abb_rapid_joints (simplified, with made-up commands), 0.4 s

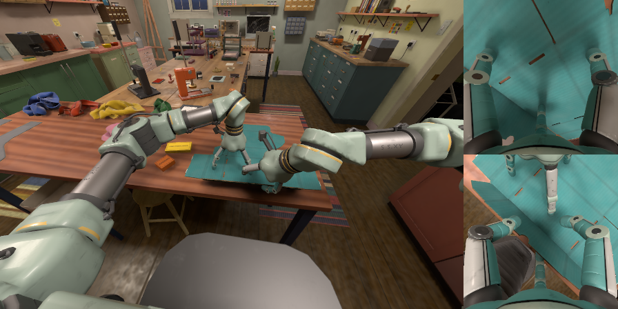R joints 100 34 -96 134 -137 77 -19, 442 -24 78, 41 41 -81, 32 -90 -29, 76, tips 0 -44 147, 38 22 147, -44 24 147. L joints 85 18 -80 84 -138 121 21, 541 67 14, 0 0 -100, 100 -5 0, 142, tips 0 83 146, 71 -41 147, -72 -39 147. Torso joints 282. Base. Camera 106 11 463, 73 11 -68, 14 -99 0
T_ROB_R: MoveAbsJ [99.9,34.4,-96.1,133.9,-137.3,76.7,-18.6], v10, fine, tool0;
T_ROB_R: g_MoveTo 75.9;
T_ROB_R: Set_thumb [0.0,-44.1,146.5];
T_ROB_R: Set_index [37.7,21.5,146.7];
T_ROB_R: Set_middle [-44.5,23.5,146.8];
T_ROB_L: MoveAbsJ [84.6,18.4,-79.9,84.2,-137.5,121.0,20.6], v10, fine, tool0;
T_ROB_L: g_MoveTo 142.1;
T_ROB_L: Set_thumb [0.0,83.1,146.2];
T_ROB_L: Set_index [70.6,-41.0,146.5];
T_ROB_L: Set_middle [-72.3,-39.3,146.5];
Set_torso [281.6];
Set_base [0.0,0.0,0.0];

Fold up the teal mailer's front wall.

T_ROB_R: MoveAbsJ [98.8,34.9,-95.5,124.6,-132.7,71.2,-26.9], v150, fine, tool0;
T_ROB_R: g_MoveTo 58.2;
T_ROB_R: Set_thumb [0.0,-43.4,145.8];
T_ROB_R: Set_index [38.0,21.6,146.7];
T_ROB_R: Set_middle [-30.9,20.4,145.5];
T_ROB_L: MoveAbsJ [83.9,18.3,-80.2,84.3,-137.8,120.5,20.6], v10, fine, tool0;
T_ROB_L: g_MoveTo 134.3;
T_ROB_L: Set_thumb [0.0,80.7,147.1];
T_ROB_L: Set_index [68.8,-39.2,147.9];
T_ROB_L: Set_middle [-67.3,-39.3,148.2];
Set_base [0.1,0.0,0.0];
